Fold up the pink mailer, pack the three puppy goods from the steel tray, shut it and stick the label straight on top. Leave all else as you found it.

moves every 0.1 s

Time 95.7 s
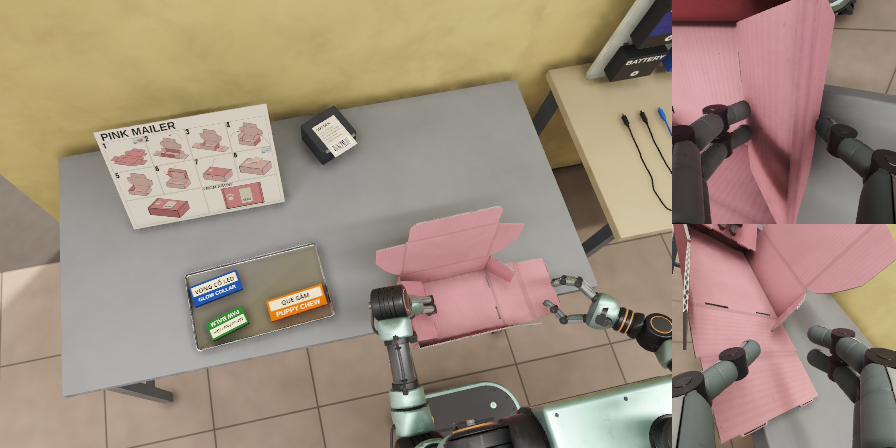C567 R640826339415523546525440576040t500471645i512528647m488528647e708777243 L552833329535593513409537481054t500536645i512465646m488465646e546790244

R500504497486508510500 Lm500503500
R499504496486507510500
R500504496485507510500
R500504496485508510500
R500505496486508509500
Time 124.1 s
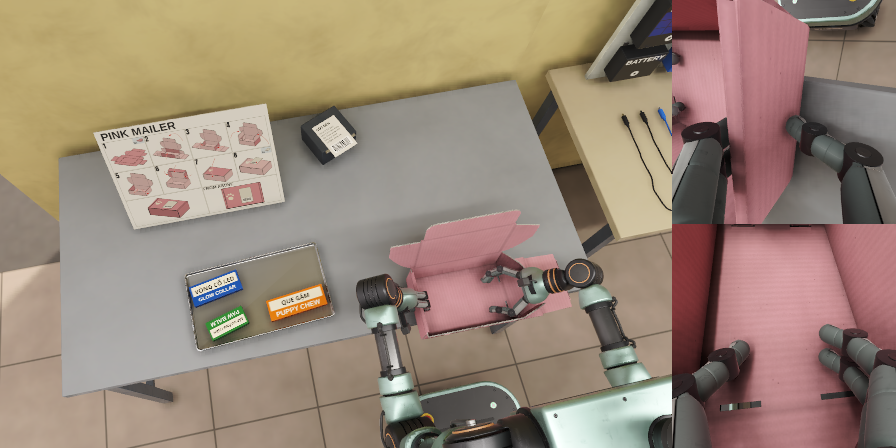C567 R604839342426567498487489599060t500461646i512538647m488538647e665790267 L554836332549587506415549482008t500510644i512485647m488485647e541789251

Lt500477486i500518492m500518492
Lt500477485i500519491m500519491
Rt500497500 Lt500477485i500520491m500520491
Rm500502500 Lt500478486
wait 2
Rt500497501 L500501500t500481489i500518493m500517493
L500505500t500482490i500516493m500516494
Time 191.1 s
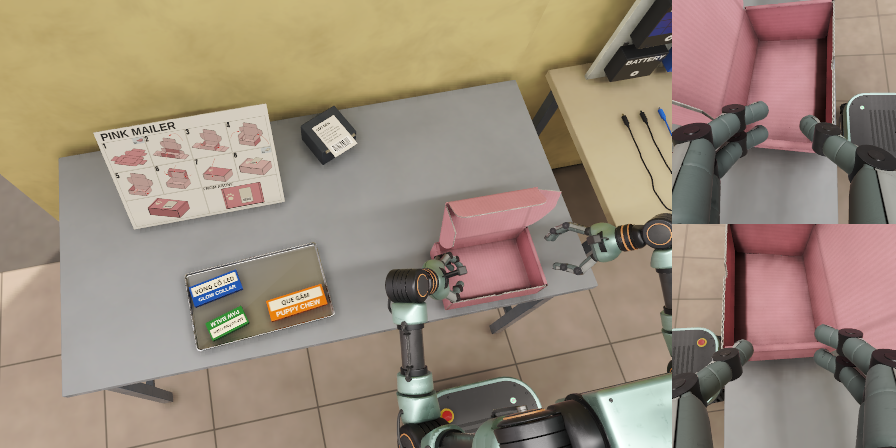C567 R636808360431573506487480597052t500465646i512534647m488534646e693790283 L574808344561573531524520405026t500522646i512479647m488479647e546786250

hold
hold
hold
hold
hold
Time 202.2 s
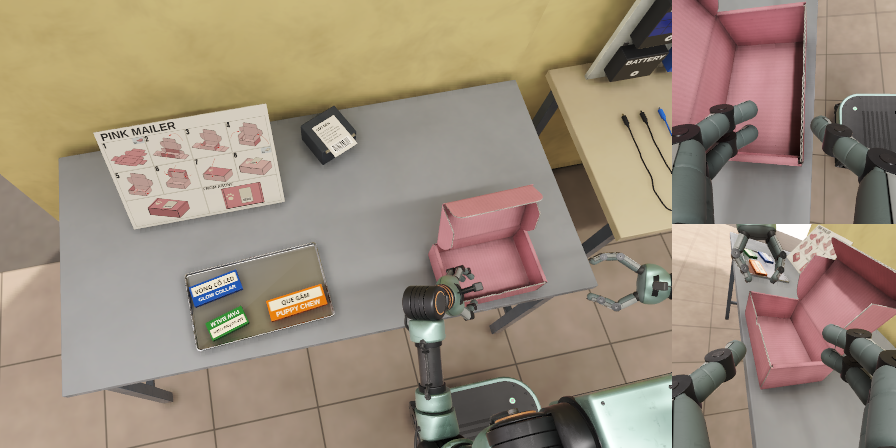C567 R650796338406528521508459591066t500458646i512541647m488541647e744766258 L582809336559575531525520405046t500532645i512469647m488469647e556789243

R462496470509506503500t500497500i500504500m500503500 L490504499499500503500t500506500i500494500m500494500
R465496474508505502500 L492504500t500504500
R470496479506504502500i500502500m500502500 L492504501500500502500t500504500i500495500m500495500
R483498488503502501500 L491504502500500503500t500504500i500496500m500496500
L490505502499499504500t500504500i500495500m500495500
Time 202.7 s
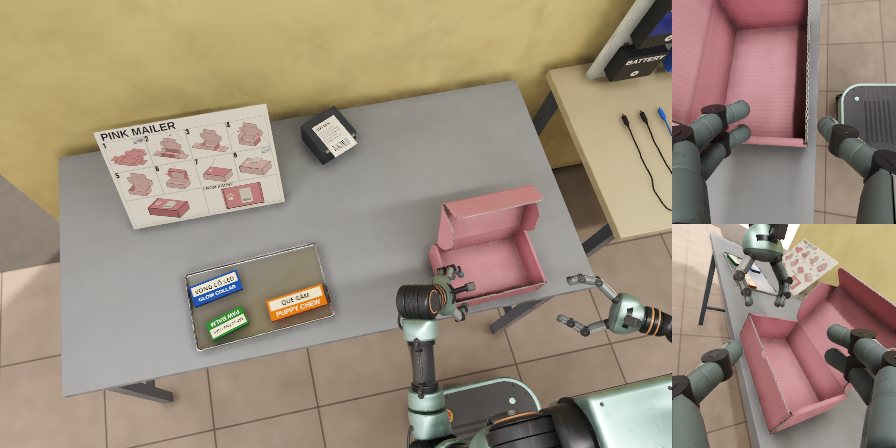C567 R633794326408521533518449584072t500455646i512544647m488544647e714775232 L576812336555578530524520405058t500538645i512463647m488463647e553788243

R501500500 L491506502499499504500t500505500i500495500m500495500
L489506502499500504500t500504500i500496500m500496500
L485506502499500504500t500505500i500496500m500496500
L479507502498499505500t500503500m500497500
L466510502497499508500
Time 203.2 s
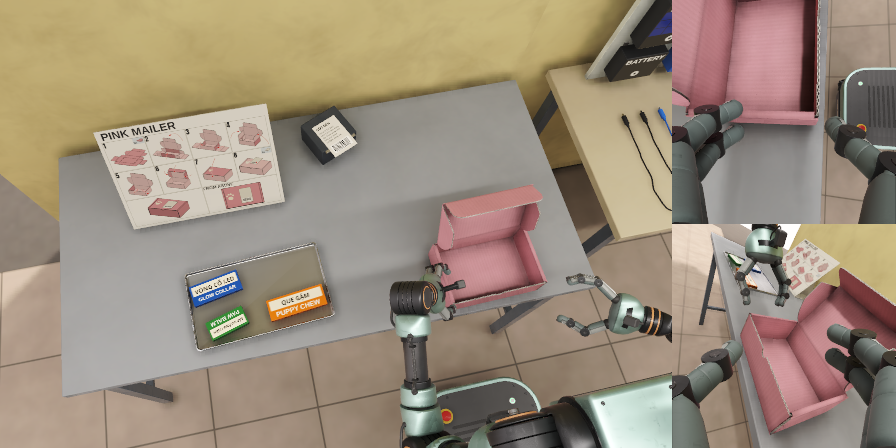C567 R634794326408521532518449584072t500455646i512544647m488544647e714775233 L569816338549582529523519405071t500545645i512457647m488457647e549787245

L453512503497499511500
L447511504497498513500
L447508503497498513500
L447504502497497513500
L446502501497497513500
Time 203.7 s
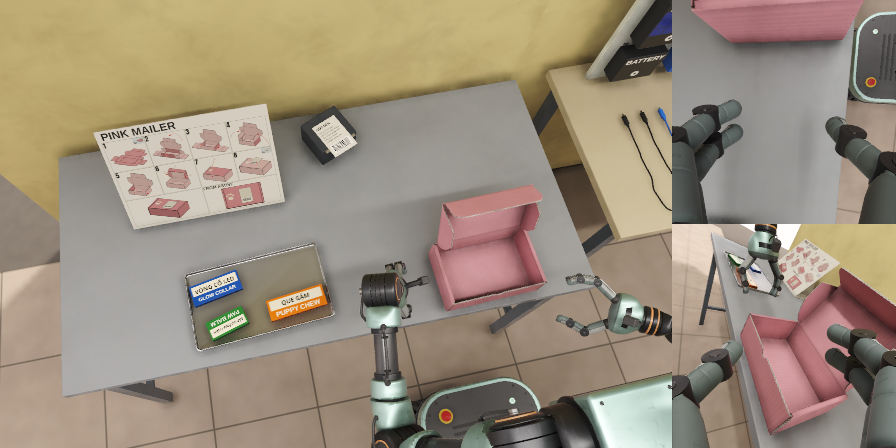C567 R634794326408521532518449584072t500455646i512544647m488544647e714775233 L542821340529592525522518404072t500545645i512456647m488456647e534781248

L446499500497497512500
L446496499497497512500
L446493498498497512500
L448492497498496512500
L448489497498496512500
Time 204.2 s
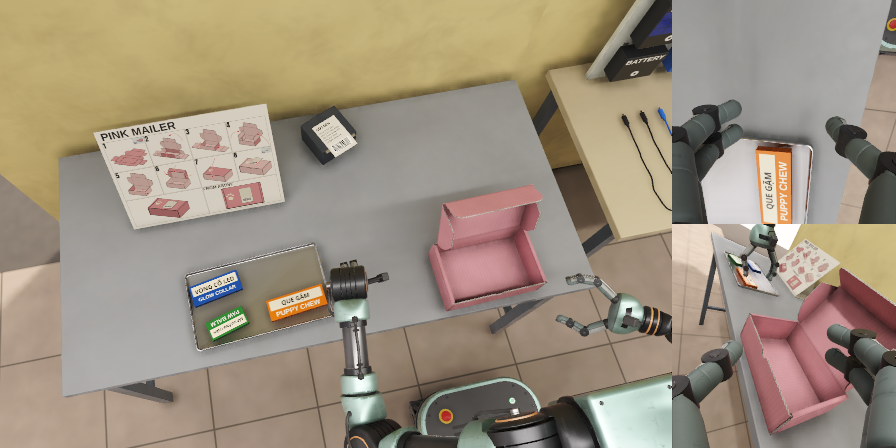C567 R634794326408521532518449584072t500455646i512544647m488544647e714775233 L512819340508597521524519405072t500545645i512456647m488456647e521772249

L449487496498496511500
L449484495498496511500
L449482494498496511500
L450480493498496511500
L456480493498497510500
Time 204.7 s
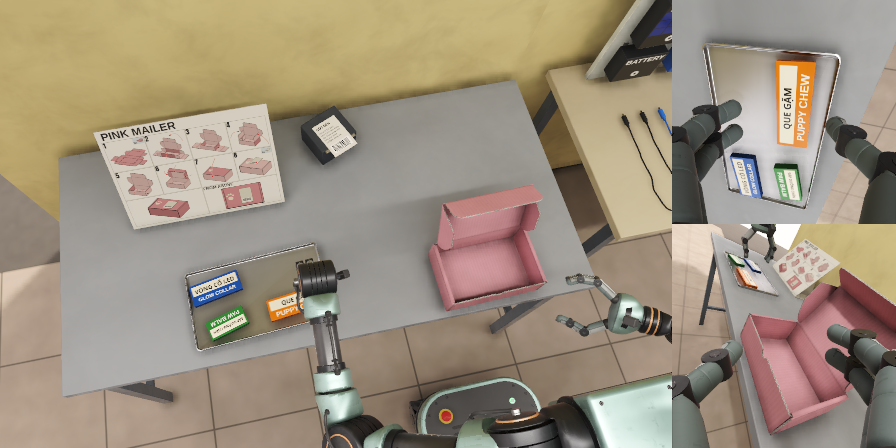C567 R633794326408521532518449584072t500455646i512544647m488544647e714775233 L485811337488598517527520406072t500545645i512456647m488456647e511763251

L474487495
hold
hold
L502499499
hold
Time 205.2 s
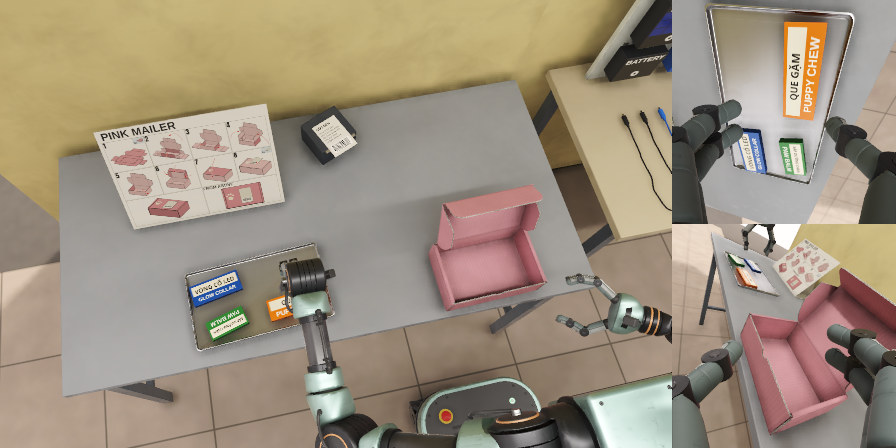C567 R634794326408521532518449584072t500455646i512544647m488544647e714775233 L478808336483597516527520406072t500545645i512456647m488456647e509760251

hold
L502498499
R502500499
hold
hold
R501499499
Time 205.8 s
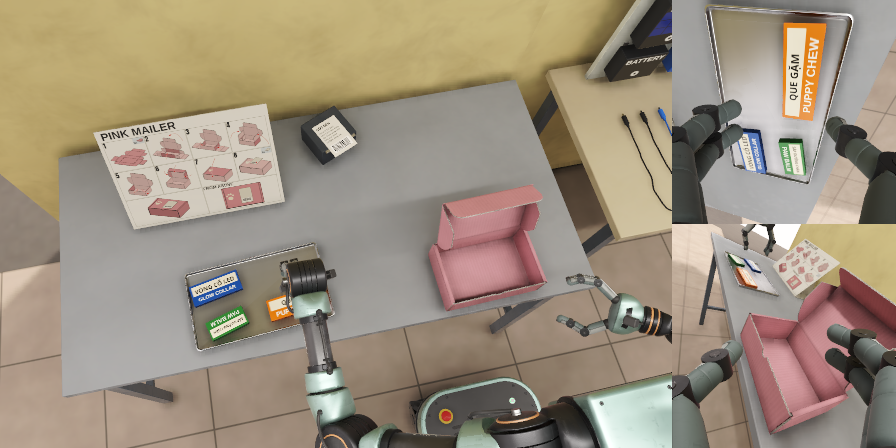C567 R634794326408521532518449584072t500455646i512544647m488544647e714775233 L478808336483597516527520406072t500545645i512456647m488456647e509760250

L501503499499499500500
L501517499497499497500
L501532500495499494500t500499500i500501500m500501500
L501540501494499492500t500495500i500503500m500503500
L502536502494499493500t500499500i500500499m500501500
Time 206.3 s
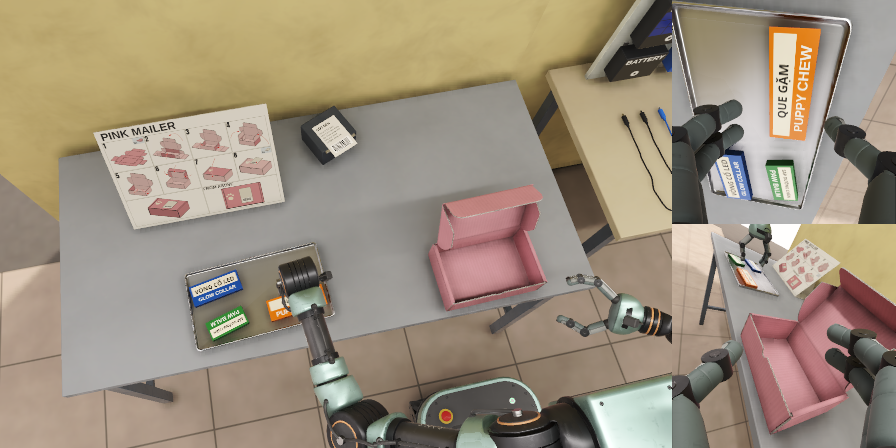C567 R634794326408521532518449584072t500455646i512544647m488544647e714775233 L478822336491599508530511405068t500543645i512458647m488457647e514765257

L502521501496500496500i500500499
Li500499500
hold
L501498498
hold
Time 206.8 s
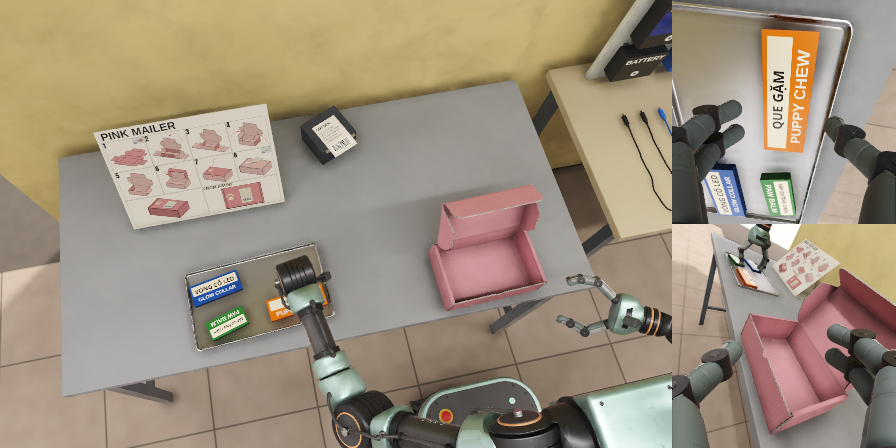C567 R634794326408521532518449584072t500455646i512544647m488544647e714775233 L478826336494600506530507405069t500544645i512457647m488457647e517767261

hold
hold
L501498500
L501498500
hold
hold
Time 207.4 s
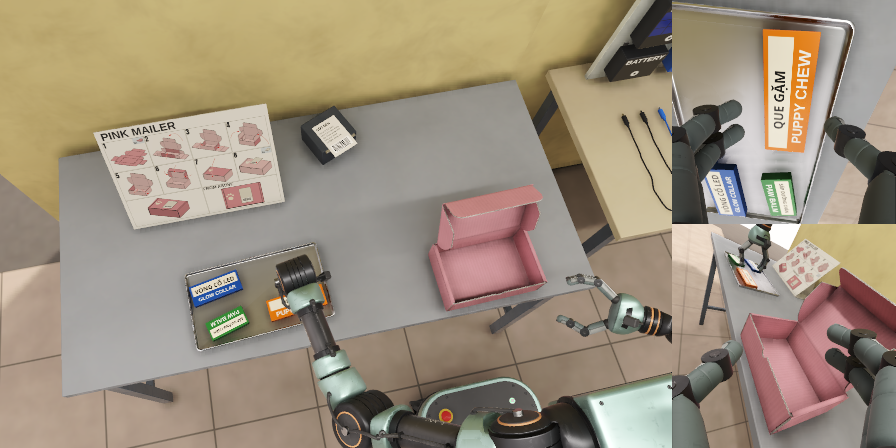C567 R634794326408521532518449584072t500455646i512544647m488544647e714775233 L478826336494600506530507405069t500544645i512457647m488457647e517767261

L499515500497500497500
L499530500494500494500
L501532501495500495500
L501523500
L501512499500500500500
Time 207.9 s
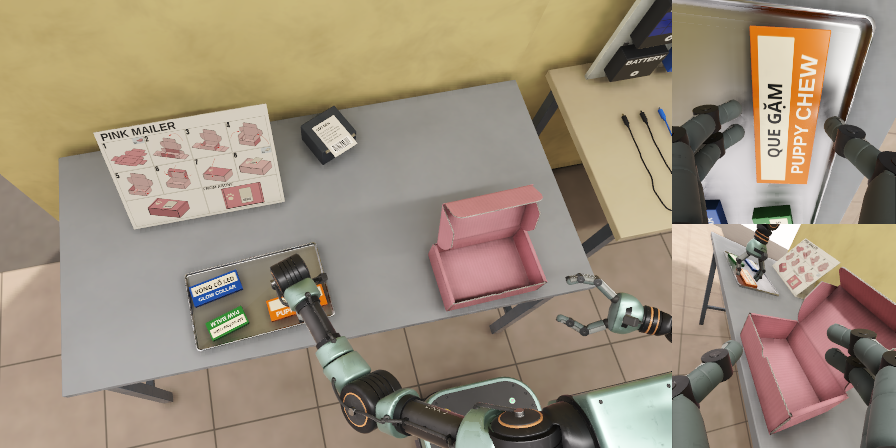C567 R634794327408521532518449584072t500455646i512544647m488544647e714775233 L478839337500600500530500405069t500544645i512457647m488457647e520768270

hold
L501498499
L501499499
Lt500496500i500503500m500503500
Lt500498500m500502500
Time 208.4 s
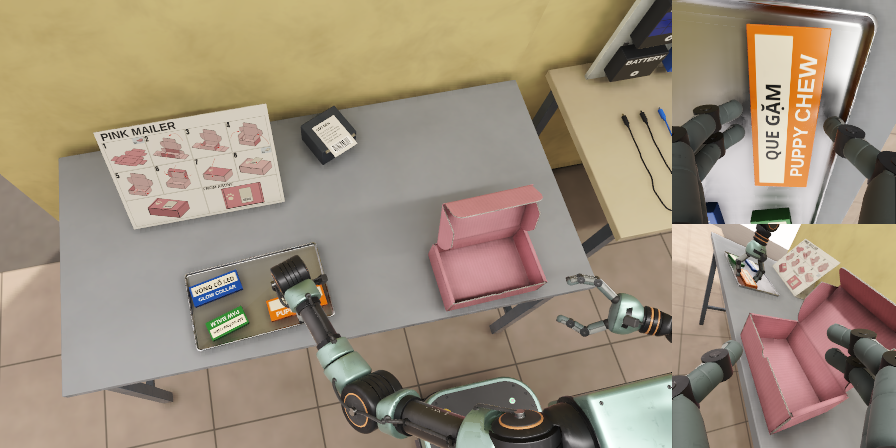C567 R634794326408521532518449584072t500455646i512544647m488544647e714775233 L478839337500600500530500405067t500542645i512458647m488458647e521768270

Lt500495500i500504500m500504500
Lt500498500i500503500
Lt500497500
Lt500493499i500506499m500506499
L501499498t500499500i500501500m500501500
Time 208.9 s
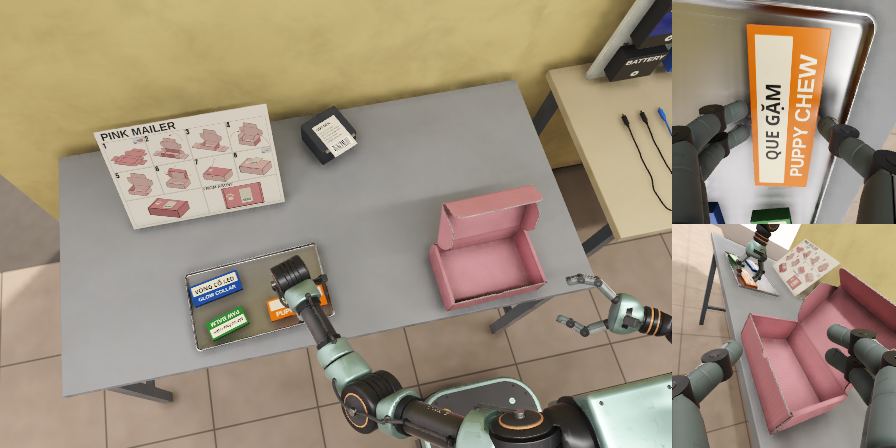C567 R634794326408521532518449584072t500455646i512544647m488544647e714775233 L478839337500600500530500405056t500536645i512463646m488463646e521768270

Lt500494500i500505500m500505500
Lt500501500i500501500m500500501
Lt500501500i500501500m500501500
Lt500497500i500502500m500502500
Lt500491499i500506499m500506499
Lt500486498i500510499m500510499
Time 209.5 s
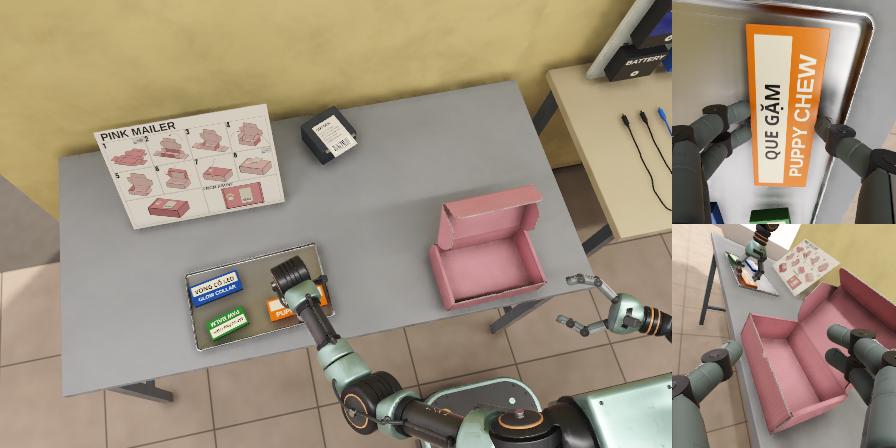C567 R634794326408521532518449584072t500455646i512544647m488544647e714775233 L478839336500600500530500405051t500534645i512465646m488465647e521768270

Lt500486497i500510498m500511498
Lt500486497i500512498m500512498
hold
L501495500
L501489499
L500479499502500502500
L501467499504500504500
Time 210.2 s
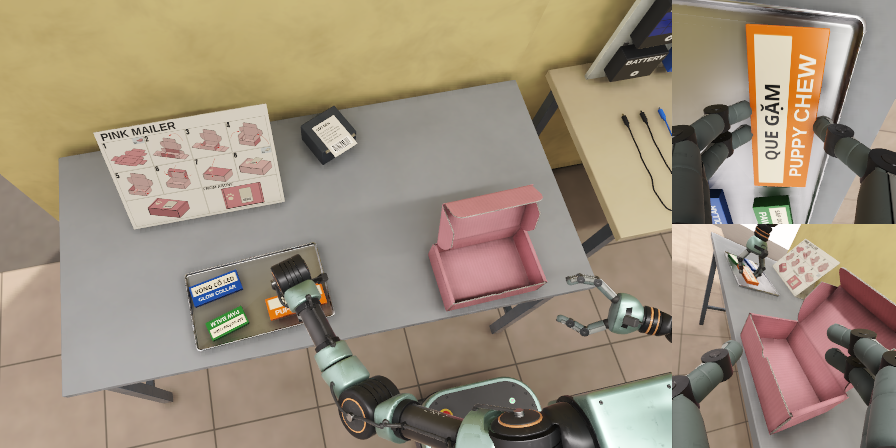C567 R634794327408521532518449584072t500455646i512544647m488544647e714775233 L478833336498600502530502405050t500533645i512466646m488466647e519768268

L512464501505501505500
L529471504504505503500
L544479507503507502500
L550484508502507502500
L551485506502507502500
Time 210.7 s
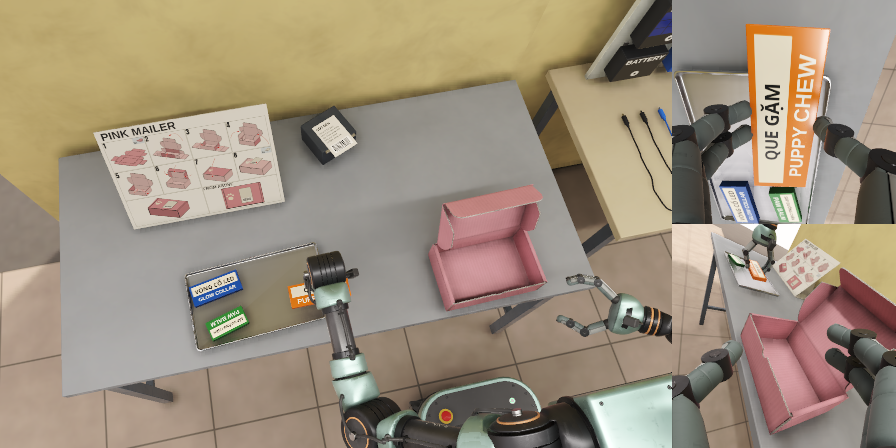C567 R634794326408521532518449584072t500455646i512544647m488544647e714775233 L496821339493599508521510403050t500533645i512466646m488466647e521771259

L551486502503507501500
L551487497504506501500
L551488494505505501500
L551488492506504501500
L551489490506504500500
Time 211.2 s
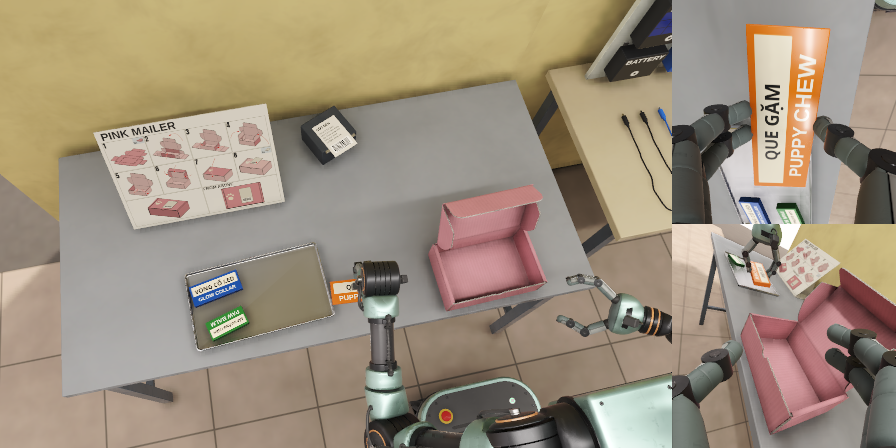C567 R634794326408521532518449584072t500455646i512544647m488544647e714775233 L522815338491598518511519402050t500533645i512466646m488466647e532780252

L550489488507502500500
L550489485509500499500
L548488482510498499500
L546487478511496498500
L535489481509496498500
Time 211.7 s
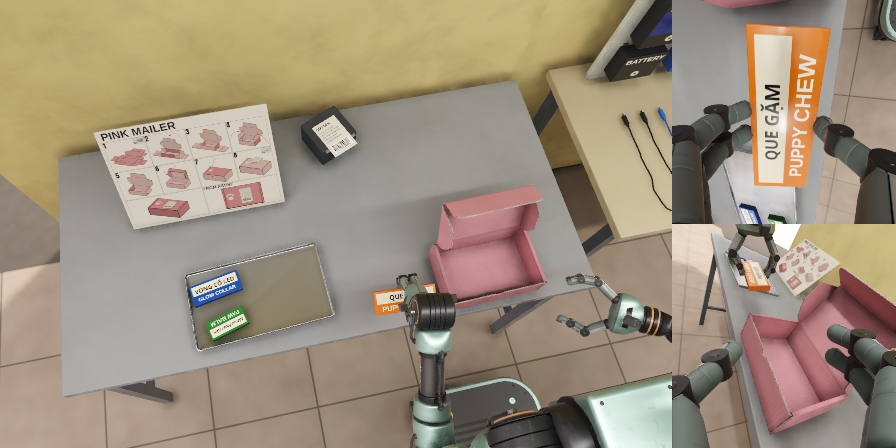C567 R634794326408521532518449584072t500455646i512544647m488544647e714775233 L547809329492594534514535408050t500533645i512466646m488466647e553788239

L517494490504497499500
L504498498501499500500
hold
hold
hold
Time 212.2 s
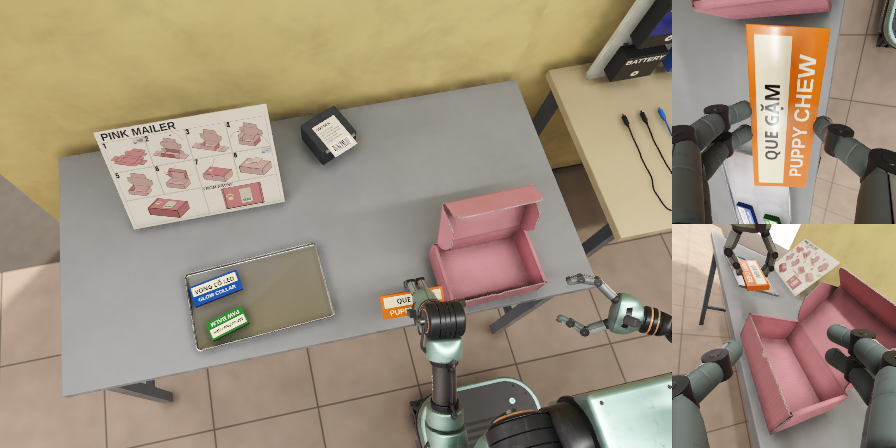C567 R634794326408521532518449584072t500455646i512544647m488544647e714775233 L549808328492593536516537409050t500533645i512466646m488466647e560789236

hold
L500499498
hold
hold
hold
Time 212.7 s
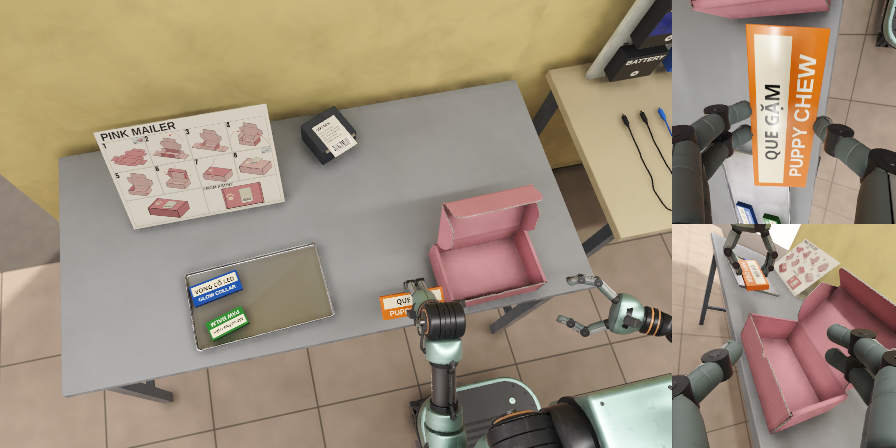C567 R634794326408521532518449584072t500455646i512544647m488544647e714775233 L549808328492593536516537408050t500533645i512466646m488466647e559789236

B500496500
B500487500
B500472500
B500458499
B500447499
